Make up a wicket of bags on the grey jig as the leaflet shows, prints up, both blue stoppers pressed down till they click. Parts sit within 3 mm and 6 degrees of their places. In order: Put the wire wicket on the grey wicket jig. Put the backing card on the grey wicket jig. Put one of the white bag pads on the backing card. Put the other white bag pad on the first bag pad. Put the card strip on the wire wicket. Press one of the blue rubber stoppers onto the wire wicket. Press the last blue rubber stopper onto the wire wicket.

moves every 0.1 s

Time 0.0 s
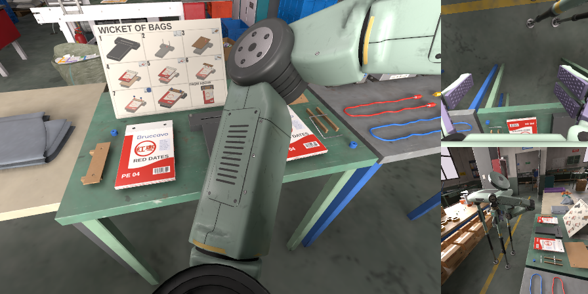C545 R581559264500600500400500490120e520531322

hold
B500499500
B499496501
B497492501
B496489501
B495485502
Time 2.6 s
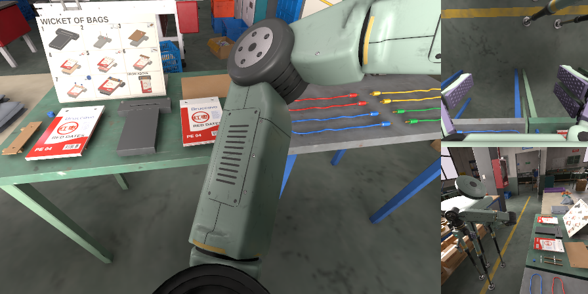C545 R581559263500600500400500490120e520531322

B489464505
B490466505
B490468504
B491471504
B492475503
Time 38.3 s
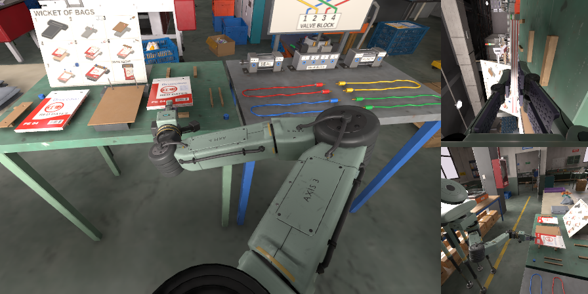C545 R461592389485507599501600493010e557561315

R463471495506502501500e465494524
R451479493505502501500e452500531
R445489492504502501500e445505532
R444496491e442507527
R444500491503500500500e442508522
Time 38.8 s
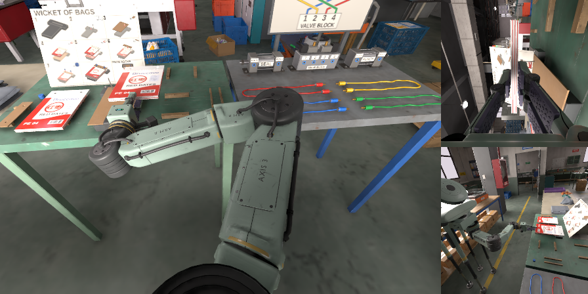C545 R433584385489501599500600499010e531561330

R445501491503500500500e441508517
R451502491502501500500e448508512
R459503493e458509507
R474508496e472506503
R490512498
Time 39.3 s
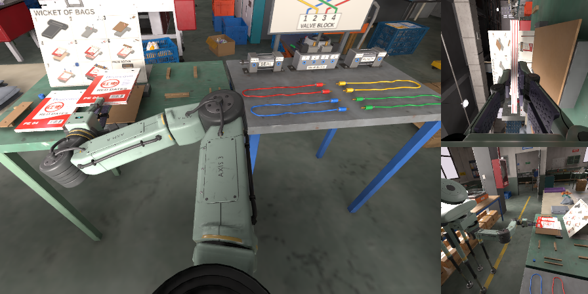C545 R412587382490499600500600501010e505566337

R498508499
R500503500501500500500
hold
hold
hold
R500499500502500501500
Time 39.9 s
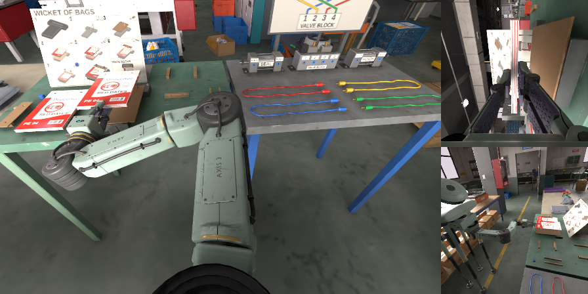C545 R412589382490499600500600501010e504567337

R501499500
R501499500501500500500
hold
hold
hold
R501503499501499500500
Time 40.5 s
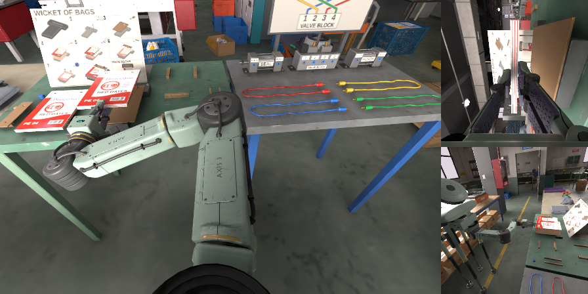C545 R412589382490499600500600501010e504567337

R502506498502499500500
R502508499
R500508500
R499510501499500500500
R499514502497500500500
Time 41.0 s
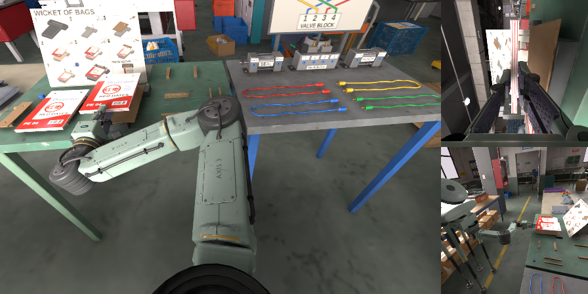C545 R413592382489498599500600502010e505570337

R500516502496500500500
R500516501496500500500
R500509501
R499503500500500500500
hold
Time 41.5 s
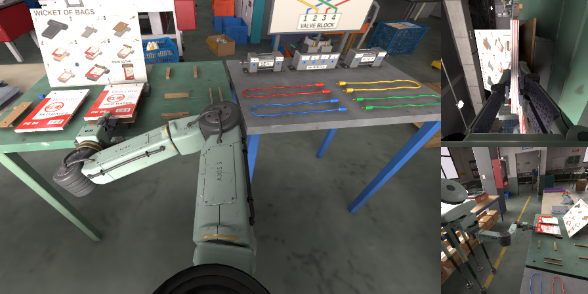C545 R412600383489505599500600495010e505573337

hold
R500499501500500500500
R500499501498501500514
R500496501494501499506e502493500
R500494501489500498511e505490499
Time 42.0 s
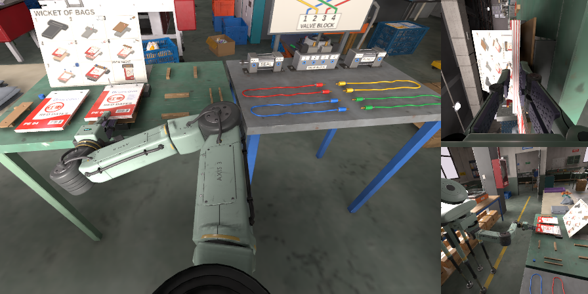C545 R412600383490509599501600491016e505573337

R500494502485500498500e507492499
R499496502483500498509e505494499
R499496502481500498500
R500498502480499498500
R500499503480500498500
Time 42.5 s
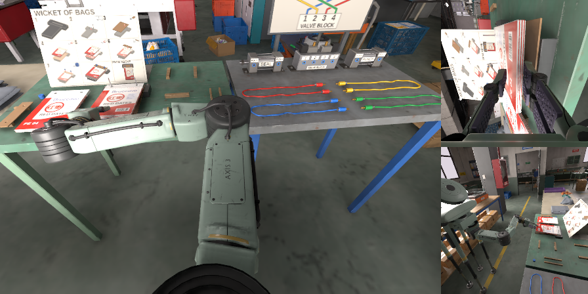C545 R412597384491542590504591459025e508569337

R500500502481500498500
R499500500488500499500
R500500497496500500500
R501502494
R501504491500500500509
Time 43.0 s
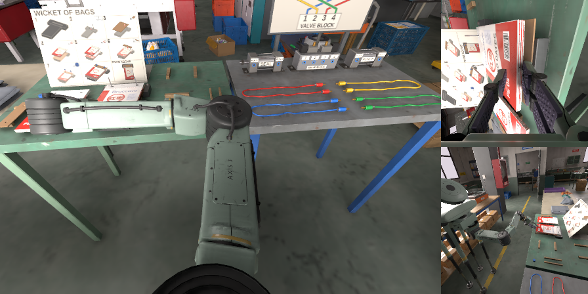C545 R412597383492558581506581442025e507569337

R499503486501500500500
R495499483502500500500e494496500
R480497486504500500500e478493500
R464497490507501500500e460494499
R453497491510501501500
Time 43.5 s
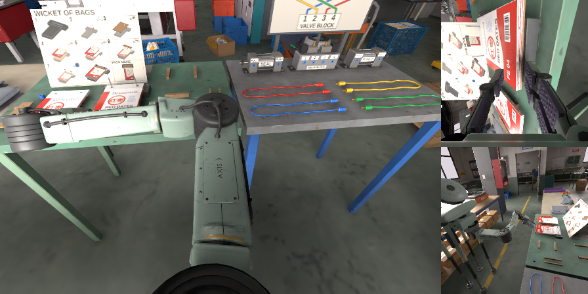C545 R406597377492554584506584446034e498568337

R447496489511501501500
R445495488511501501500
R444495489512500501500e443498485
R445496489512500501500e445499481
R446496489511500502500e447505478
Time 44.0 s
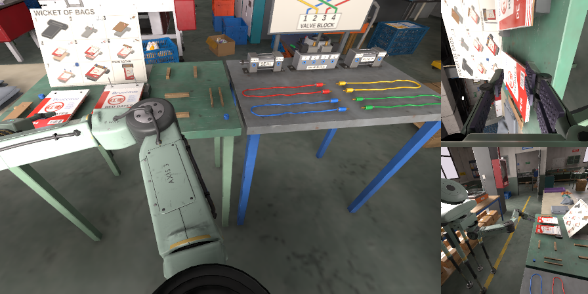C545 R373594371493533594503594467034e466568330

R449499491510500502500e449507475
R455502494510500501500
R472508500
R489513506502499500500
R499510507
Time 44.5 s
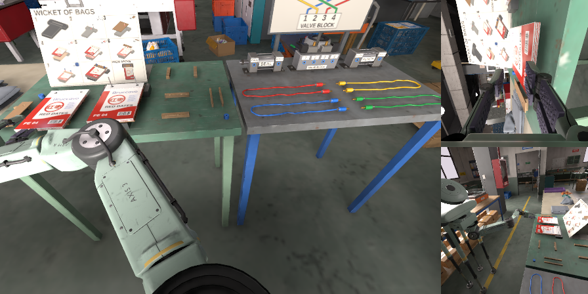C545 R354597370494521598502598479034e447572321

R500504503
hold
hold
R500507504
R500514508501500501500
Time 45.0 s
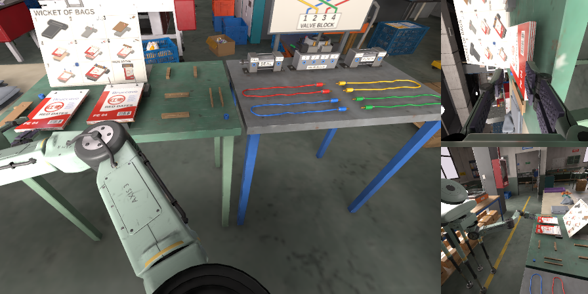C545 R354600372493520598502598480034e448573321

R500516508
R501513506
R500507505500499500500
R500503504
R500501505
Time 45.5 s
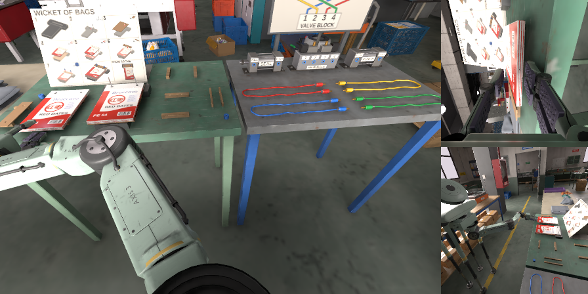C545 R354604374492520598501598480034e448577321

R500501507
R500501508
R499501508
R499501508
R499501507500500500466e498498499
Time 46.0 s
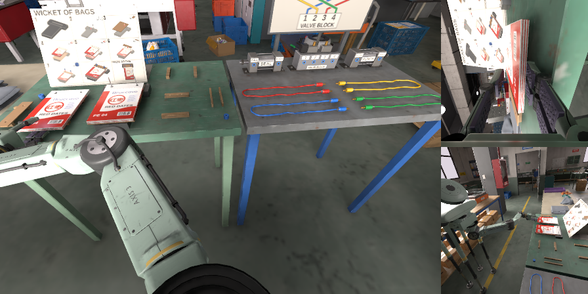C545 R354604379492520598501598480034e448577321

R500500504503500500500e498498499
R500498502505500501500
R500495500506500501500
R500494500506500501500
R499496500
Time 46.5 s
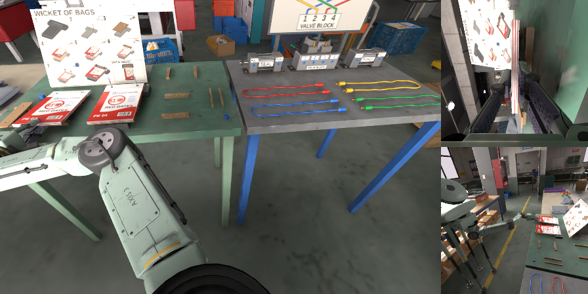C545 R354603379492511599500599489010e447577321

R500498500501500500500
R500499500501500500500
hold
R500498500
R500487500502500500500
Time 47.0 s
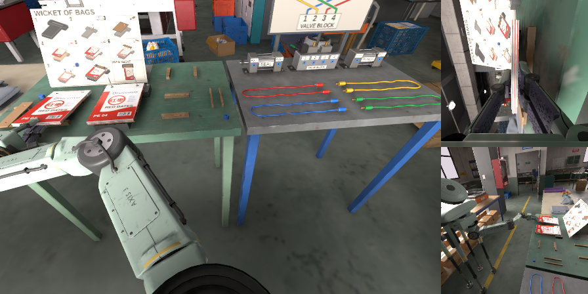C545 R354603379492511599501599489010e447577321

R503475500503500500500
R515467501504500501500
R530466503505500501500e530476517
R545472505505500500500e544475522
R553480505503500500500e551479522
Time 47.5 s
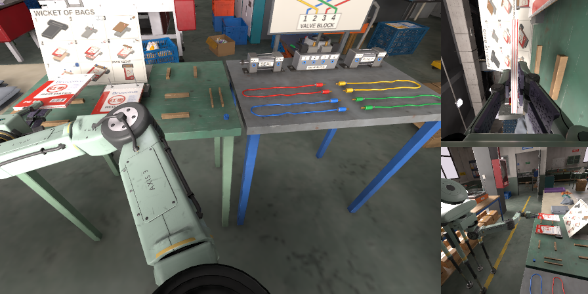C545 R369587380491504599500600496010e460567327

R559486506503500501500e555482520
R560490506503500501500e556485516
R561496506503500500500e556488512
R560500506504501500500e554491508
R554504505e547493504
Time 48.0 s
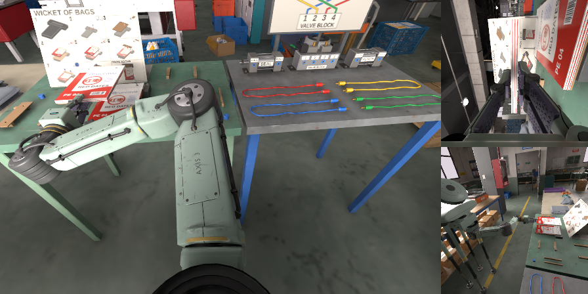C545 R401584382490500599500600500010e491559335

R545506504502500500500
R528510503502500500500
R513514502
R503511500
hold
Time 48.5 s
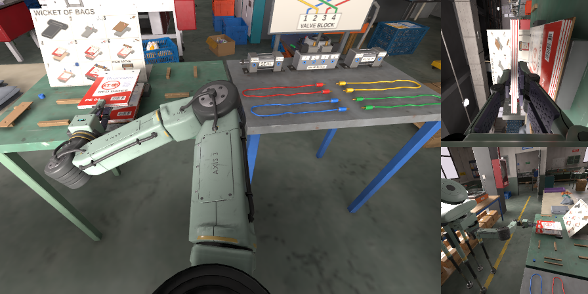C545 R412589383490499599500600501010e503560336

R500499500
hold
R500500500
R500502499502500501500
R500505499
R500506499
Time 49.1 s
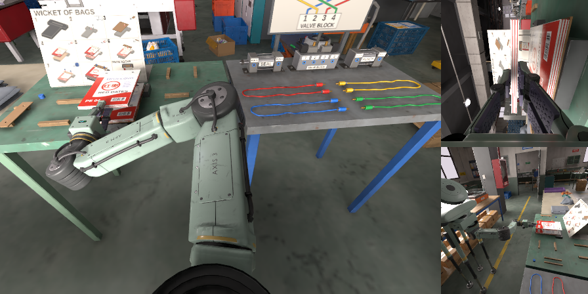C545 R412590383490498599499600502010e503561336

R500506499
R500507500500499500500
R500508500499500500500
R500510500496501500500
R499511499495500499500e498501500
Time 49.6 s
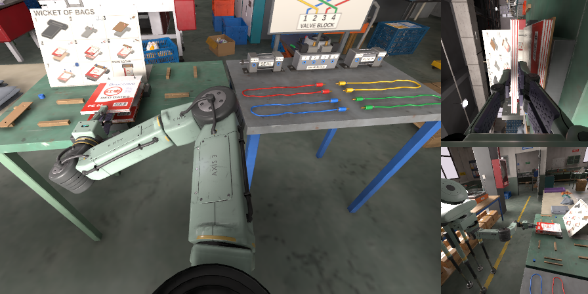C545 R412594383490500599499600500010e502564336

R499508500497500499500
hold
hold
hold
R501496501494500499514
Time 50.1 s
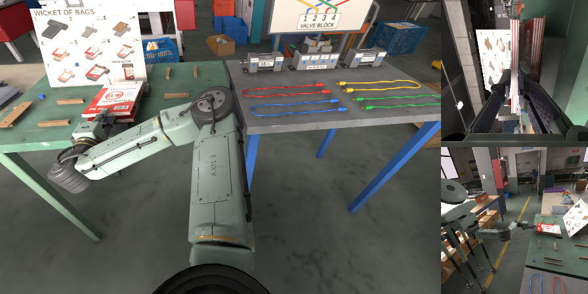C545 R412597383490505599500600495010e502564336

R501494501488500498512
R500494501485500498500
R499496502483500498508
R499497502481500498500
R500498502481500498500e506495499
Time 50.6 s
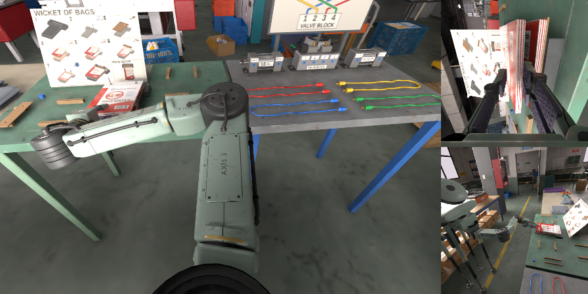C545 R412594384491534594504594466025e506561336

R500499503480500498500
R500499502481500498500
R500500500488500499500
R500501497
R500503493e501497499
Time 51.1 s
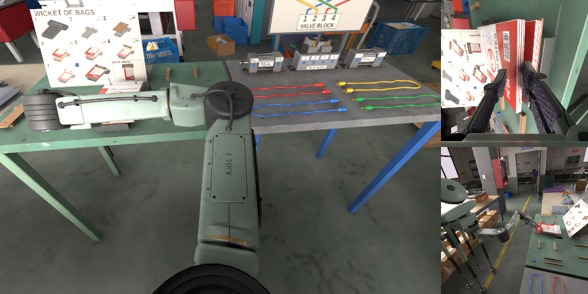C545 R412595384492557582505582443025e507561336

R501504490500499500529
R502502486499498499500
R503499483498495497500
R504499484495489493500
R504499487491483490500
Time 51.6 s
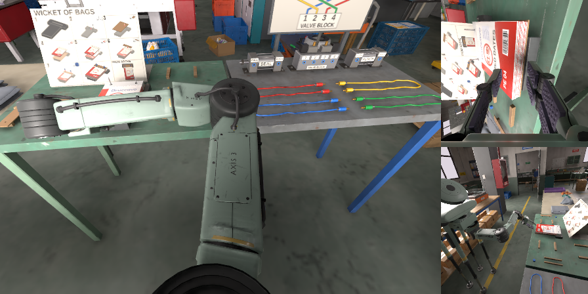C545 R413595376488561578515579441044e511559335

R505499488489478487500
R505500487488476486500
R505500486487475485500e517494496
R506499486487474486500e512494496
R506499486487474486500
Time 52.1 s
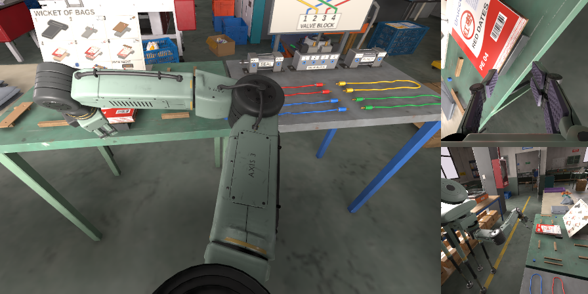C545 R415595370477579556556558441054e520556332

R506499487488475485500
R506499487488475485500
R507499486488475485500
R507499486488475486500
R506499486488475486500
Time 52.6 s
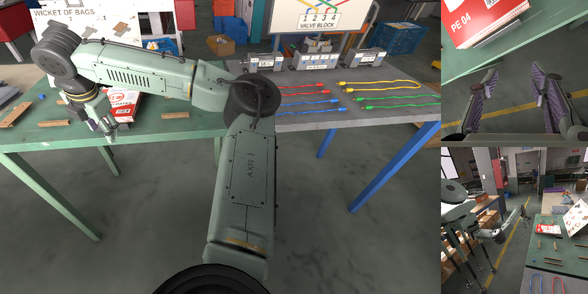C545 R419594361482596521593523471054e517556333

R506499488489478487500e481496502
R505499489491480488500e481494501
R504499491492484490500
R504500493494488492500
R502500496497493496500
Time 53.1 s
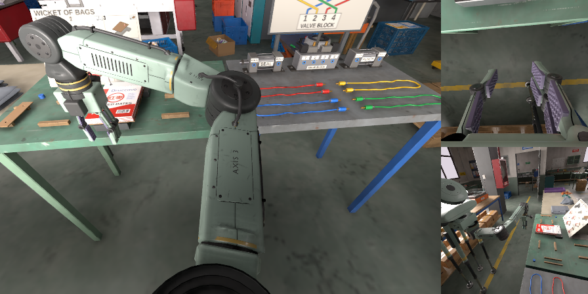C545 R422593356497600502600503501054e508555334

R501500499499498499500
hold
hold
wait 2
R499500500
hold
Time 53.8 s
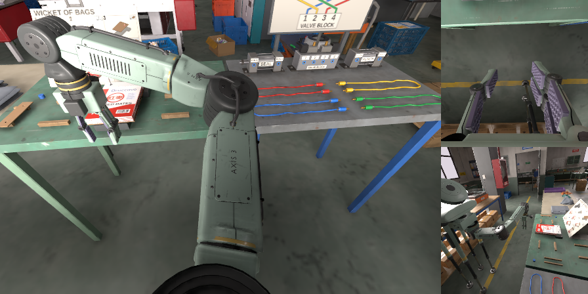C545 R422593355500600500600500505054e507555334

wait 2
B501501500
B503504500
R500501500 B505508500
B507512500
B509516500
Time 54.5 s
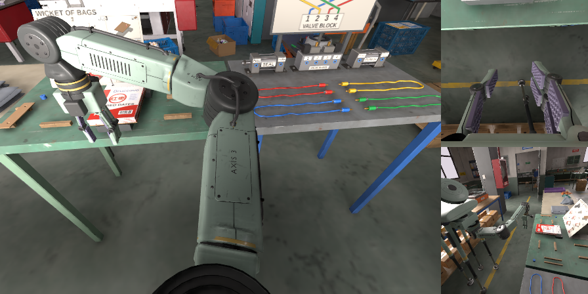C545 R422594355499600500600501505054e507555334

B511520500
B514524500
B516528500
B517530500
B519534500
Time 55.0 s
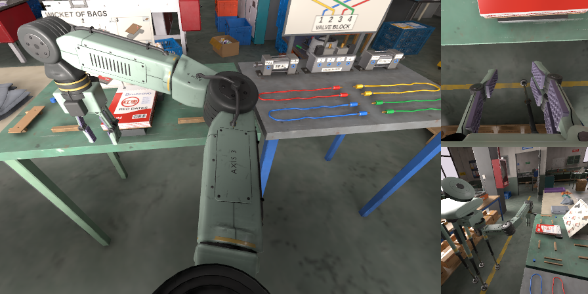C545 R422594355499600500600501505054e507555334

B521535500
B522537500
B523539500
B524542500
B524542500
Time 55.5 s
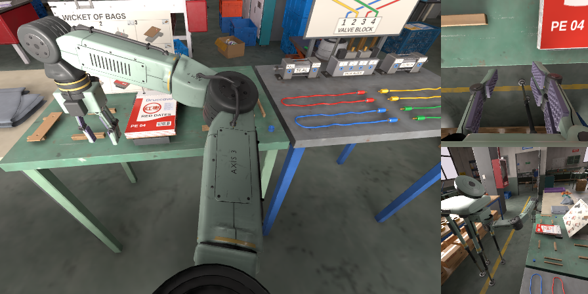C545 R422594355499600500600501505054e507555334

B524542500
B525544500
B524543500
B524542500
B524540500
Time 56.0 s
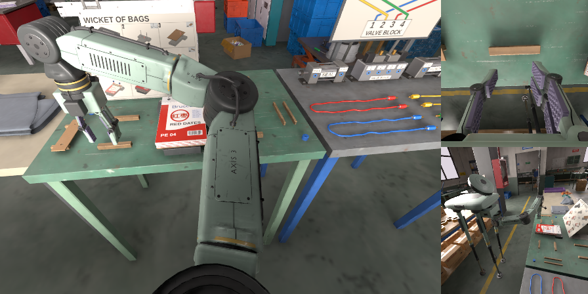C545 R422594355500600500600500505054e505555335

B523539500
B522538500
B521537500
B520535500
B518531500
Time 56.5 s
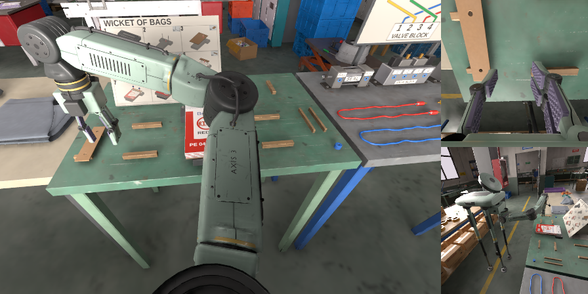C545 R422594355500600500600500505054e505555335

B516528500
B514524500
B512521500
B510517500
B508514500
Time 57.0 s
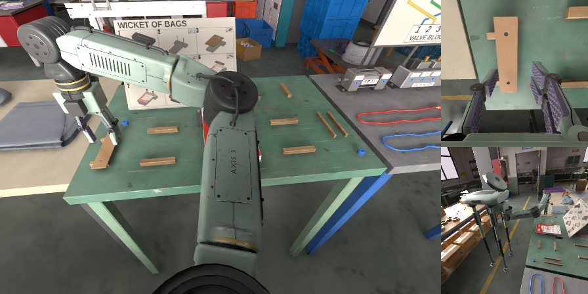C545 R422594355500600500600500505054e507555334

B505510500
B503505500
hold
hold
hold
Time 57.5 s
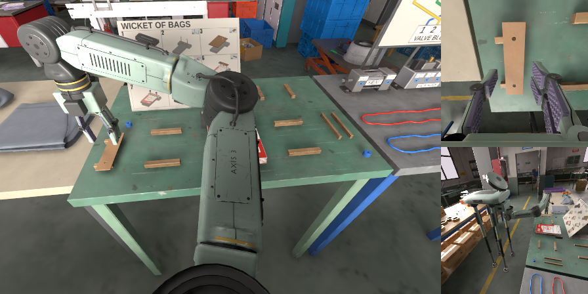C545 R422594355500600500600500505054e507555334

hold
R500508500
R500516500
R499520501500499500500
R499519500
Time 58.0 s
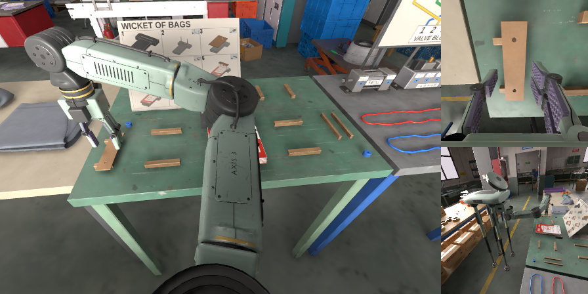C545 R422598355500600500600500506054e508558335

R500515499
R500511500
R500507500
R500503500500500499476e501497499
hold
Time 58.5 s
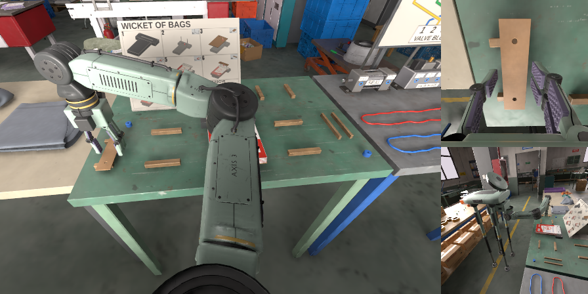C545 R422605355500600500600500506054e508561335

hold
hold
hold
hold
R500498500
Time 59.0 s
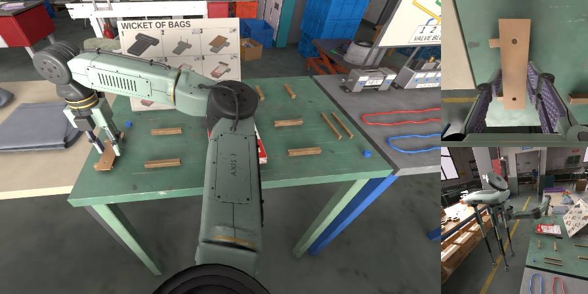C545 R422605355500600500600500506040e508560335

R502487501500501500500
R507476503500504500500
R525473512500512500500
R543477520500521500500e534487492
R552481524500526501500e540488490
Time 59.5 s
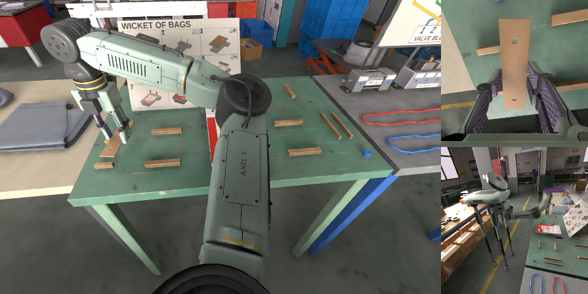C545 R432594360500600500599500488039e516555333

R555482525500528500500e539490488
R556484525500528499500e535491487
R557485526500529499500e533491486
R556488526500528500500e530492486
R557490526500528500500e528494486
